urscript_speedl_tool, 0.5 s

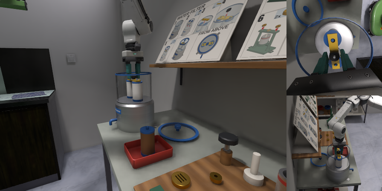R -51 58 719, 0 100 0, -87 0 -50, 37. Camera 321, -1 22 98, 100 3 0

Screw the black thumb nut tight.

speedl(in_tool([0.000, 0.000, 0.001, 0.00, 0.00, -2.01]), a=5)
rq_move(154)
